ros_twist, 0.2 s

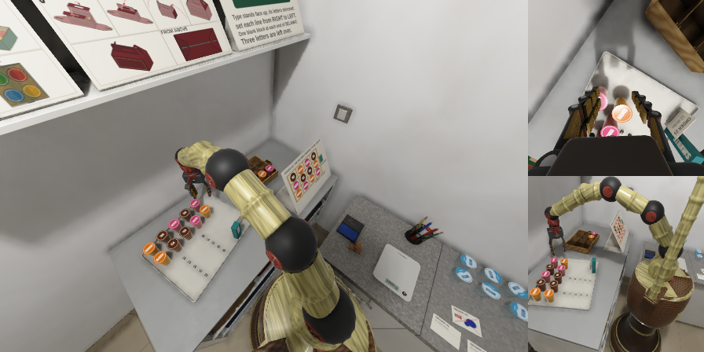R 698 314 947, 0 0 -100, -30 -95 0, 65. Base. Camera 54 171 1751, 62 -21 -76, -32 -95 0

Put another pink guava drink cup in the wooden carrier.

twist: {linear: {x: -0.033, y: 0.168, z: -0.052}, angular: {x: 0.00, y: 0.00, z: 0.00}}
gripper: {position: 0.065}
cmd_vel: {linear: {x: 0.000, y: 0.000}, angular: {z: 0.00}}
